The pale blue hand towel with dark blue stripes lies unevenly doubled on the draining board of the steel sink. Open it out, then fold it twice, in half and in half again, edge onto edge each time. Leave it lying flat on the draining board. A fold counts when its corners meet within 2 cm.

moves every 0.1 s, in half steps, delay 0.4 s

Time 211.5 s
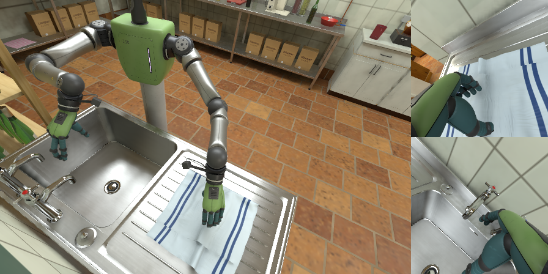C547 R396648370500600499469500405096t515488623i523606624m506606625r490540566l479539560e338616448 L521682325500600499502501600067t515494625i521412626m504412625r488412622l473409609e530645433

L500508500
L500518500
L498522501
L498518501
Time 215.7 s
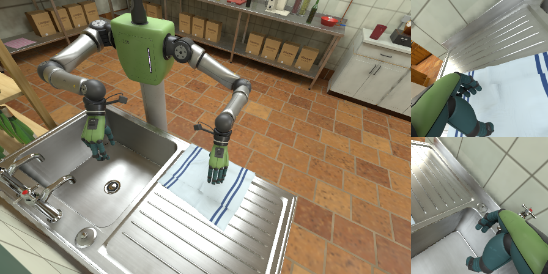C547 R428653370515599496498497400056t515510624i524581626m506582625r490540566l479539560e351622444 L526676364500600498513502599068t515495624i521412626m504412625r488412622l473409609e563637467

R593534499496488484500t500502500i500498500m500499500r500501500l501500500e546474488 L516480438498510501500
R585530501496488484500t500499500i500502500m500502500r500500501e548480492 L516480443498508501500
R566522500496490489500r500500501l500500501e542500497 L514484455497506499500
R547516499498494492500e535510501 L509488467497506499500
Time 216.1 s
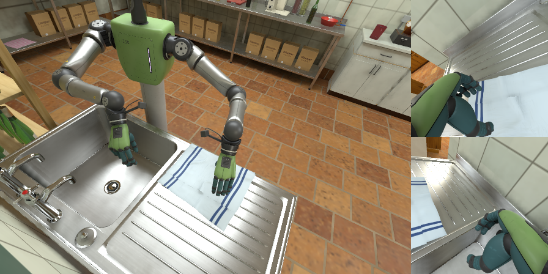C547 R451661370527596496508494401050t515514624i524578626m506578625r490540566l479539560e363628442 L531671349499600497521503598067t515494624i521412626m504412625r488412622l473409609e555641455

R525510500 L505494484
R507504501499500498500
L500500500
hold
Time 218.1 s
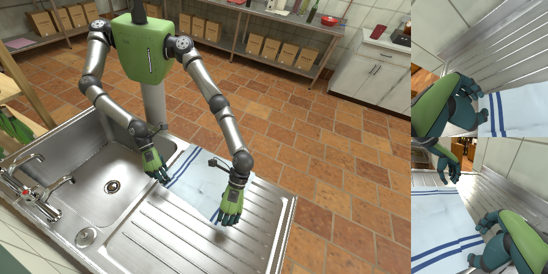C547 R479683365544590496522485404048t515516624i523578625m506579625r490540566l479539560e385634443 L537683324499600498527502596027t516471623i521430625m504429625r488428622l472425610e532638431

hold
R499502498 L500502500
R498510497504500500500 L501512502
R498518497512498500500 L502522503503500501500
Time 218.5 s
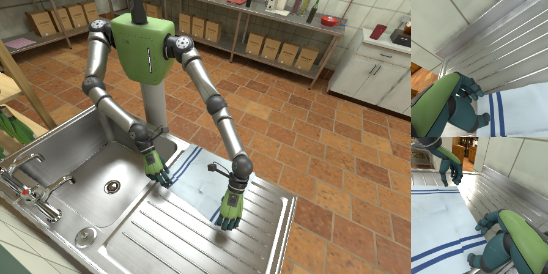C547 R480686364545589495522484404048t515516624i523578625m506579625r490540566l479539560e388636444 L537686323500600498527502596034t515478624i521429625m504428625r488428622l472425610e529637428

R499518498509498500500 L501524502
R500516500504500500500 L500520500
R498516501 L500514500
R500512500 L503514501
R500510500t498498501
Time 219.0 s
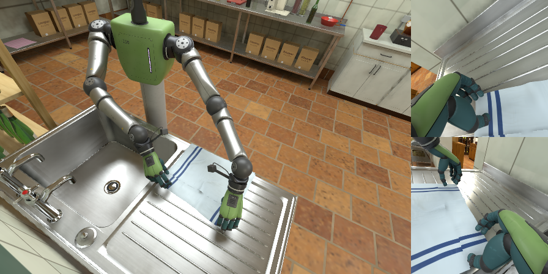C547 R480688363545590499522488403048t515516624i523578625m506579625r490540566l479539560e390636444 L537688323500600498526502596035t515478624i521429625m504428625r488428622l472425610e528638428

R502510499500500500500t497498501 L500512500
Rt496497501
Rt496497500
hold
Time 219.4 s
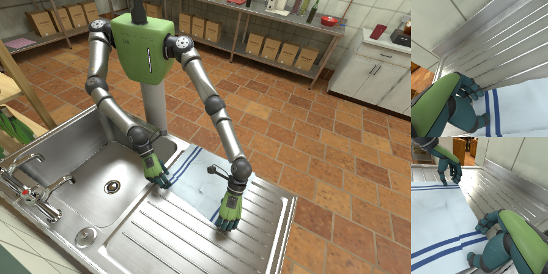C547 R480688363545589501523490403046t517517624i523578625m506579625r490540566l479539560e391637445 L537690323499600498526502596035t515478624i521429625m504428625r488428622l472425610e527638427

Rt496496500
R500510500t497501500i500497500m500497500 L501512502t500497500i500502500m500502500r500503500l500502500
Rt498504500i500495500m500495500 Lt500495500i500504500m500504500r500505500l500504500
Rt499504500i500495500 Li500504500m500504500r500505500
Rt499504500i500495500m500495500 Lt500495500i500504500m500504500r500505500l500504500
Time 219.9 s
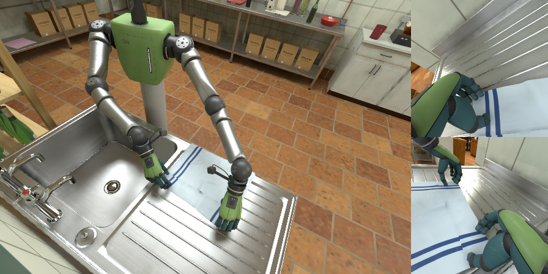C547 R480688363545589502523491403047t516517624i523578625m506579625r490540566l479539560e391636445 L537690323499600499526501596035t515478624i521429625m504428625r488428622l472425610e527637427

Rt499505500i500495500m500495500 Lt500496500i500505500m500504500r500505500l500505500
Ri500495500m500495500 Lt500496500m500504500r500505500l500505500
Rt498505500i500495500m500495500 Lt500496500i500505500m500504500r500505500l500506500
Rt498505500i500495500m500495500 Lt500495500i500505500m500504500r500505500l500506500
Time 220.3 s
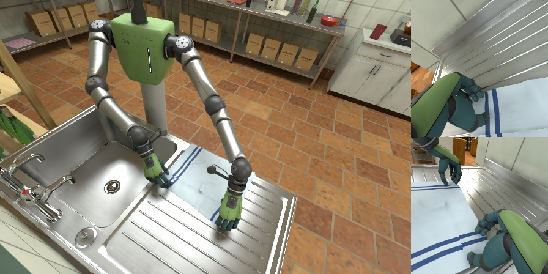C547 R480688363545589502523491403041t517518625i523573625m506574625r490540566l479539560e391637445 L537690323499600499526501596028t515475624i521432625m504432625r488433622l472429610e527638427

Rt498506500i500495500m500495500 Li500505500m500504500r500505500l500506500
Rt498506500i500495500m500495500 Lt501495500i500505500m500504500r500505500l500506500
Rt498506499i500495500m500495500 Lt501495500i500505500m500504500r500505500l500506500
Rt498506499i500495500m500495500 Lt500495500i500505500m500505500r500505500l501506500
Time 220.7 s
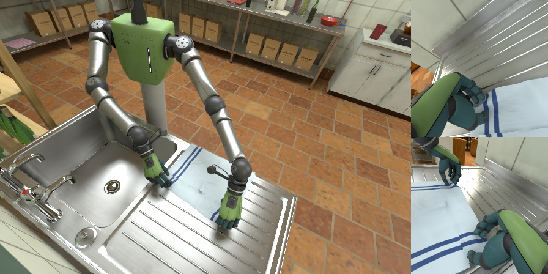C547 R480688363545589502523491403031t517521625i523567625m506568625r490540566l479539560e391637445 L537690323499600499526501596020t515472624i521438625m504437625r488439622l472436610e527638427

Rt498506500i500494500m500495500 Lt500495500i500505500m500505500r500505500l501506500
Ri500494500m500495500 Lt500495500i500505500m500505500r500506500l500506499
Rt500504500i500494500m500495500 Lt500495500i500505499m500505500r500506500
Rt500506500i500494500m500495500 Lt500495500i500506499m500505500
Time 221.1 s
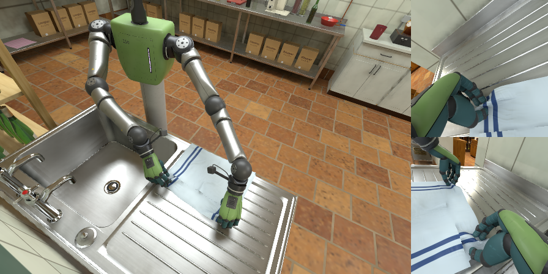C547 R480688363545589501523490403019t516528624i524561626m506563625r490540566l479539560e391637445 L537690323499600499526501596009t515467624i521444625m504442625r488445622l472444610e527638427

Rt500506500i500494499m499495500 Lt500494500m500505500
Rt500505500i500494498m499495500 Lt501496499i500502500m500501500
Rt500506500m499494500 Lt501489497i499506498m500502499
Rt500506499 Lt502482493i498510496m500504497
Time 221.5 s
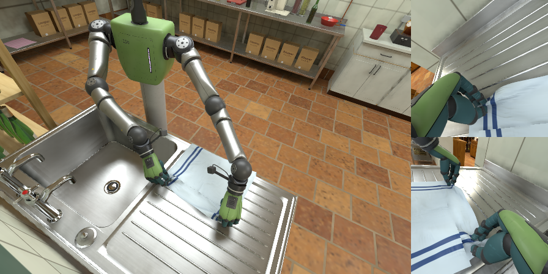C547 R480688363545589501523490403008t515533625i524554626m507560625r490540566l479539560e391637445 L537690323499600498526502596000t515463625i521449626m504449625r487452622l472450609e527638428

Rt500508499m500494499 Lt502478492i498511495m500506497
Rt501507499m500494499
Rt501507499m500494499 Lm501505498
Rt501504499m500494499 Li500511496
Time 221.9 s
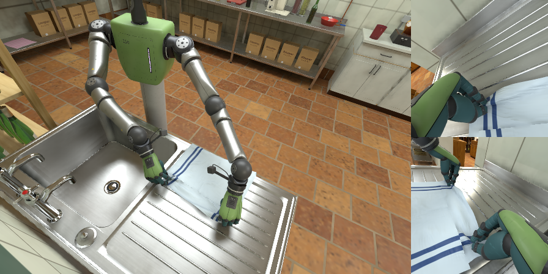C547 R480688363545589501523489403000t514538625i524549625m506556626r490540566l479539560e391637445 L537690323499600498526502596000t515462625i521450626m504450626r488453622l472451609e527638428

Rt501506498i499499500m499497499
Rt502513496i498496499m499494497r500500498l500500498
Rt502519492i497493497m498491495r500500497l501500497
Rt502520492m499490495r500500497
R501510502i498494497r500500497l501501497 L503510501
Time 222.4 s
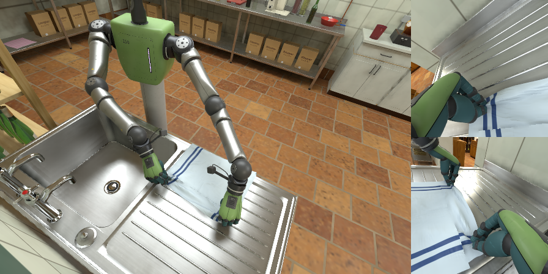C547 R480688363545589501523489403000t514541626i525549625m507554626r490540566l479539560e391637445 L537690323499600498526502596000t514462625i520450625m504451625r488453622l472451609e527638428

R499502503r500500497 L503502501
R502490503r500500497l500500498 L504492503
R503472505r500500497l500500498 L505474504
R503456505t502513496i498496499m499492497l500500498 L504456507
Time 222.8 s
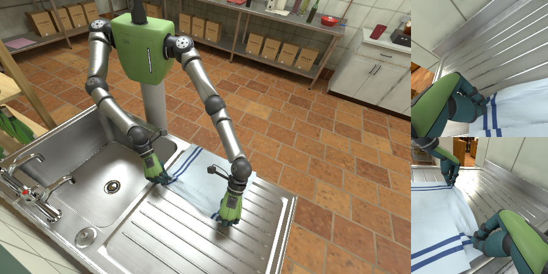C547 R480688363545589501523489403000t514543624i523547625m506555625r490540563l479539557e391637445 L537690323499600498526502596000t514462625i521450625m504451626r488453622l472451609e527638428

R504444507t502509497i499498499m499494498r500501497l500501498 L505444509
R505442509l500501498 L507442508
R503460505 L503460505
Rr499501499l500501499
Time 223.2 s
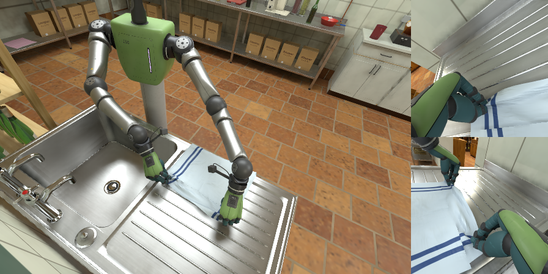C547 R480686364545589501523490403000t514543625i524548624m507555626r491540560l479540554e390636444 L538687323499600499526501596000t514462625i521450625m504451626r488453622l472451609e529638428

Rr499502500
Rr499502500
hold
hold
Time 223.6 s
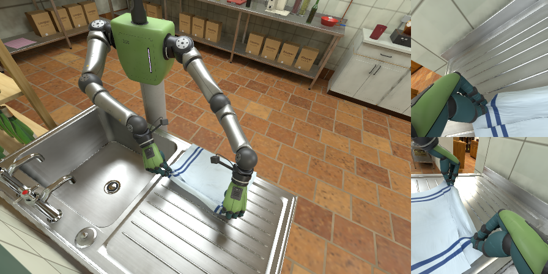C547 R481675365545589501523490403000t514542625i523547624m506554626r491541557l479541552e387631442 L538676325500600499526502596000t514462625i521450625m504451626r488453622l472451609e533636430

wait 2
R500496500 L500496500
R497476502 L497476504500502500500
R491452505497502499500e476472490 L495450507
R488428507496502500500e467448486 L493426513497504499500
R486414508e466436485 L491412517497504499500
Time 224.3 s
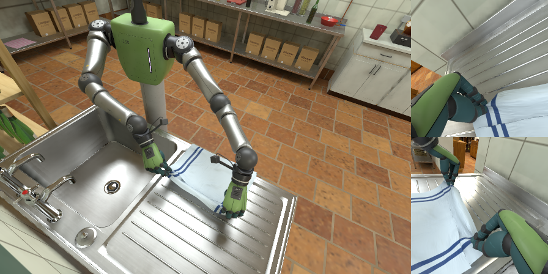C547 R481675365545589502523490403000t514542625i523547624m506554626r490543557l478542551e387631442 L538676325499600499527501596000t514462625i521450625m504451626r488453622l472451609e533636430

R485404511497500499500e466438489 L489400517498504501500
R485402511496500500500e468442492 L487398518498504501500
R485398511496500500500e472426495 L487396518496504500500
R485398511496502500500e474424498 L490398519496504500500
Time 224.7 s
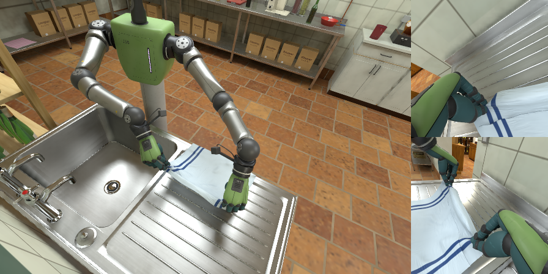C547 R479662366545589499522488403000t514542625i523547624m506554626r490543557l478542551e382625441 L537664327500600498529502596000t514462625i521450625m504451626r488453622l472451609e536634432

R484402511497502499500e476434502 L487398518498506501500
R484400511496500497500e479424507 L487396518498506501500
R486398512495500498500e483424510 L488398520498504501500
R490396515e489422513 L494396522497504499500
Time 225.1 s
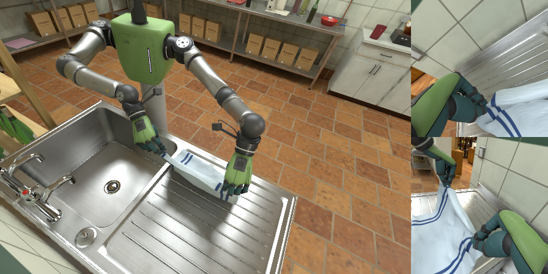C547 R476641369545589496521485403000t514542625i523547624m506554626r490543557l478542551e375610439 L534641331500600495531505595000t514462625i521450625m504451626r488454622l472451609e539628432

R497400520496502500500e498422517 L500396525497504499500
R505402525496502500500e504432519 L508400530498504501500
R516402532496500500500e510428522 L514402533498506501500
R519402535496500500500e516424528 L518404536497506499500
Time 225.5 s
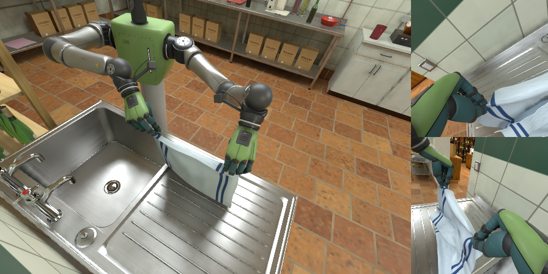C547 R473618372545589493520481404000t514542625i523547624m506554626r490543557l478542551e371594440 L532619336499600493535507594000t514462625i521450625m504451626r488454622l472451609e539619430

R520404537496502500500e518430529 L520406537497504499500
R523404537495502498500e522428536 L521404538498504501500
R523402537e525432536 L521404538498504501500
R521404538497500499500e527438540 L522406540497504499500
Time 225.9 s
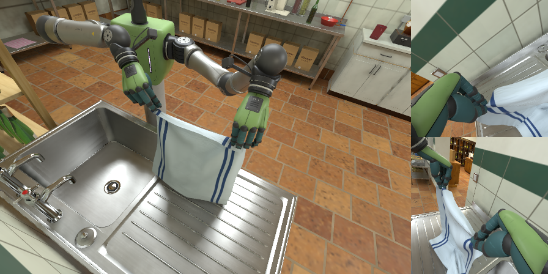C547 R474597378545589489520478404000t514542625i523547624m506554626r490543557l478542551e371577444 L534596342499600491538509592000t514462625i521450625m504451626r488454622l472451609e539608429

R521406538495500498500e529438543 L521406538497504499500
R526406543493502499500e533444543 L523406542497504499500
R531412551493502499500e536444549 L531412551497506499500
R537426562495502498500e533448550 L537428562497506499500
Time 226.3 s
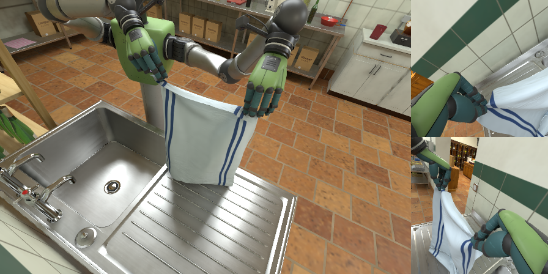C547 R479575386545588486519475405000t514542625i523547624m506554626r490543557l478542551e376562452 L539575351498599490541510591000t514462625i521450625m504451626r488454622l472451609e537594429

R545450576495502498500e529456548 L545452576497506499500
R552474585493500499500e525462545 L552474585495506498500e549506539
R554492589493500499500 L557490590495506498500e573520558
R555502591493502499500 L557502590497506499500e581524572
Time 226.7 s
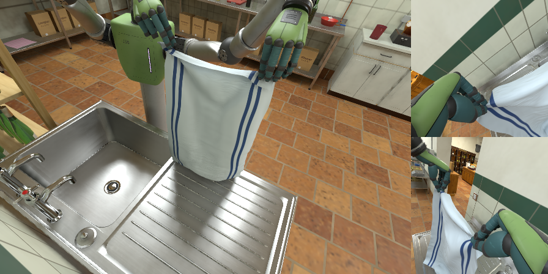C547 R485556396546587481517471406000t514542625i523547624m506554626r490543557l478542551e383549462 L545556361498599488544512589000t514462625i521450625m504451626r488454622l472451609e534576433

R550520586493502499500 L551522584497504502500e577540572
R545542576496500500500 L545546573497504502500e575560568
R531570547 L531572547e563576559
R514596522499498498500 L514594522501502502500e555586558
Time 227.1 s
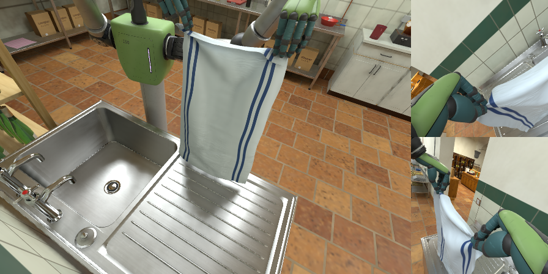C547 R496551415546586476516466407000t514542625i523547624m506554626r490543557l478542551e389540472 L556550380498599484548515586000t514462625i521450625m504451626r488454622l472451609e545575442

R500606500e494512481 L500606500501502502500
R491602489498500501500e495520471 L491604489498500501500
R484598475 L484598475497498502500
R477594463497500502500e487538448 L479592462495498503500
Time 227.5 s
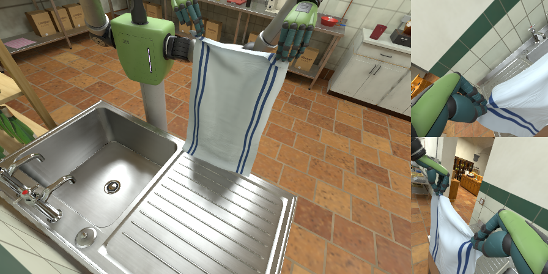C547 R504563429546585473516463409000t514542625i523547624m506554626r490543557l478542551e393535479 L564563393498598482551516585000t514462625i521450625m504451626r488454622l472451609e560587457

R471588452495502503500e478562423 L472588449493496504500
R467588445495504503500e471582411 L465588442492496502500
R466584443495504503500e468594415 L464584440490496503500
R467582445493502504500e468602422 L465582442490496503500
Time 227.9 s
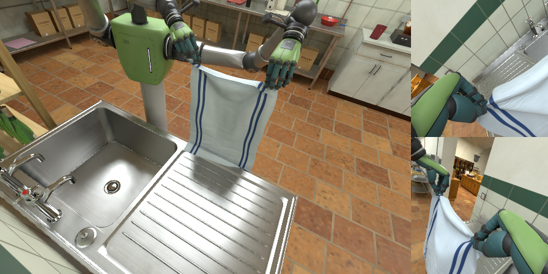C547 R502585425546584472516461409000t514542625i523547624m506554626r490543557l478542551e392539474 L562585390497598481550518585000t514462625i521450625m504451626r488454622l472451609e569602472

R467582445493502504500e468610431 L467582441490496503500
R466582443493504504500e467616441 L467582441490496503500
R465580442493504504500e467622450 L465580442492496502500
R465580442493502504500t502512496m499494497e467626461 L463578438492496502500
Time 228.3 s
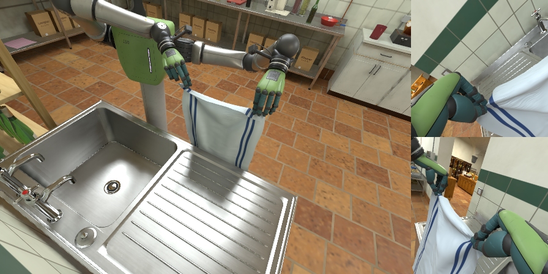C547 R495604413544584468515458411000t514542625i523547624m506554626r490543557l478542551e386556456 L555604378496597476548523585000t514462625i521450625m504451626r488454622l472451609e571606479

R460578437493502504500t502511497e464626472 L461576435490496503500
R460572437493504504500m500494498e469610485 L460570436488494502500
R459568434490504503500t502512496i499498499m500494497r500500499e471598493 L459566434488494502500
R459566431490502503500m500494497e470594500 L458566429489496504500
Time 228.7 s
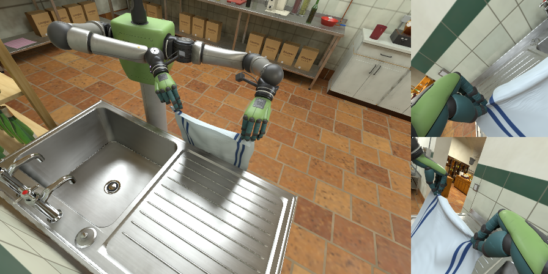C547 R487622400541583463515454413000t514542625i523547624m506554626r490543557l478542551e379581443 L547622365495595470545529584000t514462625i521450625m504451626r488454622l472451609e571607479

R456566429491502505500t502511496e475584505 L456564426489494504500
R456564429491502505500t502512496e479562507 L455564427488494502500
R457562430490504503500t502514496i499497499m499493497e484558509 L456562429488494502500
R458562429492504502500t502511497i500499500m500494498e491564512 L457562430489494504500
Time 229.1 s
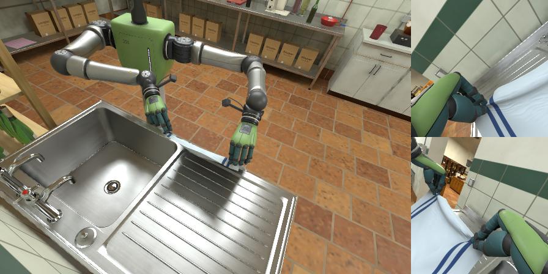C547 R479637385538582457514449415000t514542625i523547624m506554626r490543557l478542551e372606439 L538637350494592462541537583000t514462625i521450625m504451626r488454622l472451609e569607471

R456564429492502502500t502513496i499498499m500493497e495554512 L456564429489494504500
R456564429490502503500t502512496m500494497e499540510 L457564428488494502500
R457562430490502503500t502514496m499493497e507534508 L457560428488494502500
R457560428490504503500t502515494i499496498m499492496e514534508 L456560426488494502500
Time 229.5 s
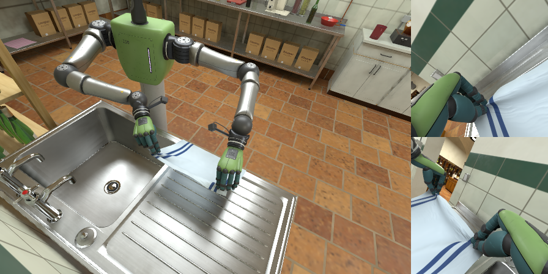C547 R469651369534580451514444419000t514542625i523547625m506554626r490543556l478542551e367621440 L528651334493589454537545582000t514462625i521450625m504450626r488454622l472451609e563609457

R454554425489504504500t503517494i499495498m499491496e523532508 L454556422488494502500e424534430
R454548425489504504500t503519493m499490495 L456550421488494502500e411524426
R455540424490504503500t503521492i498494498m499490495 L457542423486494503500
R458530429490502503500 L462532427488494502500
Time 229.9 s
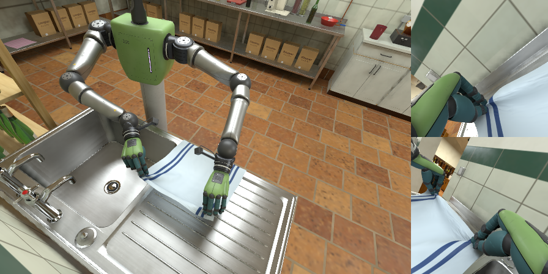C547 R459665352531577445514439422000t514542625i523547624m506554626r490543556l478542551e367631442 L518665317493584446532553579000t514462625i521450625m504450626r488454622l472451609e553615442

R467524445490502503500 L469524440490494503500
R477518463e546506504 L477516458492494502500
R490514483498502501500e529500502 L491516480
R500514500498502501500t503515495i499496498m499492496r500501499e512506505 L501516497
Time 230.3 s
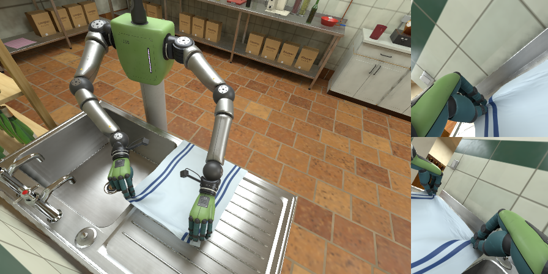C547 R449675335527574438514434427000t514542625i523546624m506554626r490543556l478542551e374638444 L508676301493579439528561574000t514462625i521450625m504450626r488454622l472451609e534621427

R505516509t502510496i499498499m500494497 L506516506
R507514508 L507516508
R504508503 L505510504
Rt502511497r500499500
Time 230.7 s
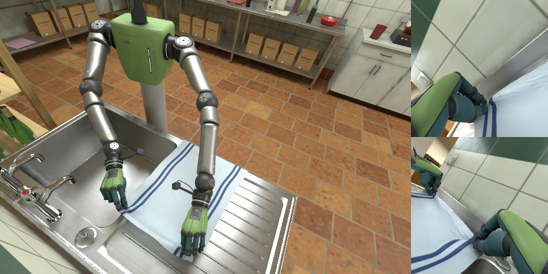C547 R445680328526572436515432429000t514542625i523547625m506554626r490543556l478542551e383640445 L504679293494576435525564572000t514462625i521450625m504450626r488454622l472451609e517626419

hold
hold
hold
hold
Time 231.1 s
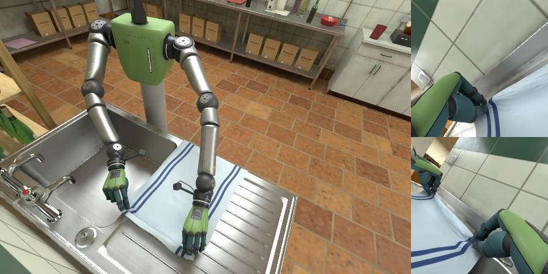C547 R446682329525572435514431429000t514542625i523548625m507553626r490543556l478542551e384642446 L505682294494576435525564572000t514462625i521450625m504450626r488454622l472451609e517628420

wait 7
Rt501509497i499498499m499494498r500500501l500500501 Lt502480492i499510496m500504497r500499500l500500501
Rt501499499i501506501m499503499r500499502 Lt502492497i500499500m500495500r499492501l498492502
Rt501484500i502518502m500515500r500498506l501498505 Lt501510499i500484501m500482500r499480502l499481502
Rt501480500i501524501m500521500r500499504l501498505 Lt501520499i500475500m500477501r500471501l501474500
Rt500479500i500517500m500517500r500499503l500499503 Lt500522500i499476499m500484500r500481499
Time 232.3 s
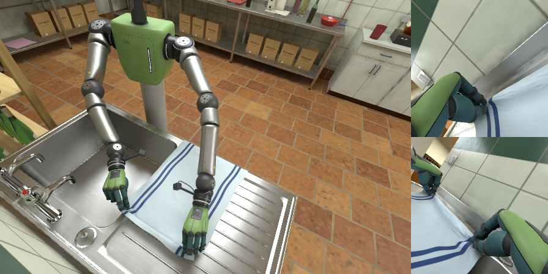C547 R446682329525572435514431429000t514542625i523548625m507554626r490542556l478542551e384642446 L505682294494576435525564573000t514462625i521450625m504450626r488454622l472451609e517628419

Ri499511499r500500502l500500502 Lt500513500i499486499m500489500r501490498l502491498
Rr500500502l500500502 Ll501496499
Rr500500502
Rr500500502l500500502 Lr500499500
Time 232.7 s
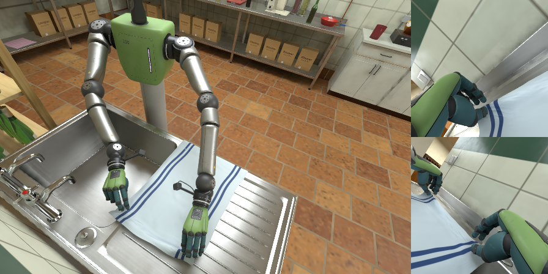C547 R446682329525572435514431429020t515530625i525564627m507567626r490541561l479540555e384642446 L505682294494576435525564573018t515470624i521438626m504435626r487434624l471432611e517628419

Rr500500502
Rr500500502
Rl501499501
R501492502 L500492500
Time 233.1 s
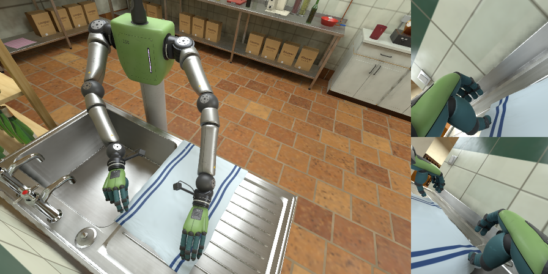C547 R446682329525572435514431429042t515518625i524575626m506576626r490541564l478540559e384642446 L505682294494576435525564573044t515483624i521424626m504424626r488424622l473422609e517628420

R503470505 L502470503
R508450514502502499500 L508450514502502499500
R519444535509506495500e450462484 L521442534510508497500
R531452560517512493500e454462487 L532448553515514494500
R536474576523516492500e471476493 L540468564519516494500
R538490580525516491500e487490498 L543488570523518492500e538402522
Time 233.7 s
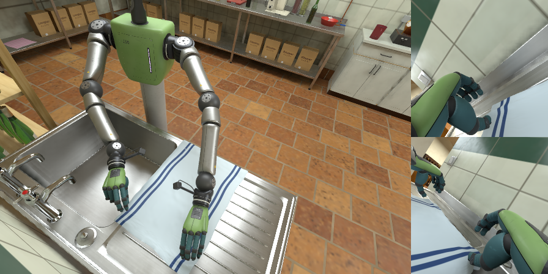C547 R446679330525572435514431429042t515518625i524575626m506576626r490540566l479539560e382641445 L505679294494576435525564573044t515483624i521424626m504424626r487424622l473422609e520627420

R535494572522516490500e499498498 L543494565523516492500e525420520
R534494566520516491500e507500501 L540496560522514495500e522440522
R533494564520514491500e512502500 L536494556520514496500e526462527
R534492566520514491500e516504500 L538494556521516493500e535478533
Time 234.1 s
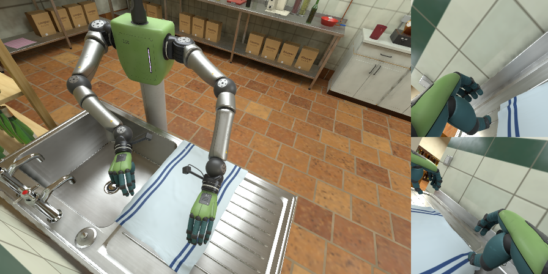C547 R452670342524577441505439421042t515518625i524575626m506576626r490540566l479539560e373634443 L511669305492582443534556576044t515483624i521424626m504424626r487424622l473422609e535609426

R535492567520516491500e522504502 L539494558521516493500e536484535
R536494574522518490500e529506502 L540494564523516492500e537486537
R541492582526518490500e536506503 L545494573526518490500e539490540
R544490588528518489500e537488497 L549492576529520491500e536496540
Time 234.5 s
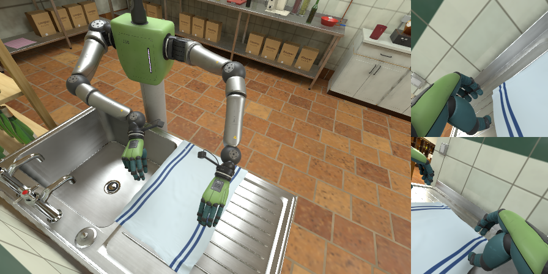C547 R459669358523584452491452412042t515518625i524575626m506576626r490540566l479539560e373634443 L520668319490590458545542579044t515483624i520424626m504424626r487424622l473422609e541597432

R544490588525520488500e539484496 L548492574527520492500e532502537
R538494577522518490500e538490499 L543494565523518492500e527506533
R529494557518514492500e531486499 L532496549517514493500e520508523
R519496538513510495500e520480496 L521498534513508495500e513508516
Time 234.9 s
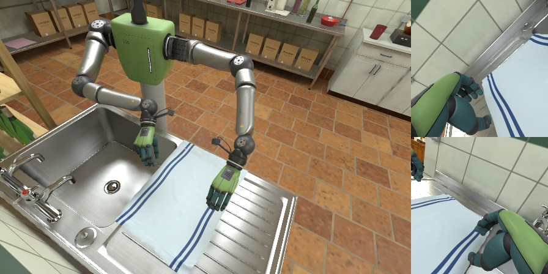C547 R467667375525590464477469408042t515518625i524575626m506576626r490540566l479539560e379636443 L529667334492597475557525578044t515483624i520424626m504424626r487424622l473422609e550594440

R510498517 L509498516
hold
L500500500500502500500
R499500498
